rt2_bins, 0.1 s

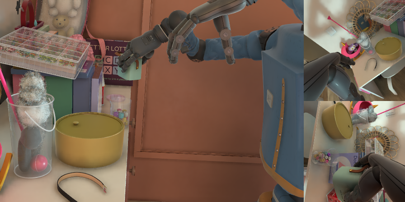R 603 -232 199, 40 -49 -77, 75 66 -3, 57, tips 17 9 123, 27 84 125, 6 81 124, -13 42 57. L 460 296 356, 0 0 -100, -100 0 0, 96, tips 17 13 122, 29 -106 123, 6 -107 125, -18 -107 121. Camera 601 1053 515, -6 -94 -33, -100 4 7

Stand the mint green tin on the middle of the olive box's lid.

0 127 141 139 128 128 134 144 128 128 128 128 128 128 128 128 128 128 128 128 128 128 128 128 128 128 0 128 128 128 128 128 128 128 128 128 128 128 128
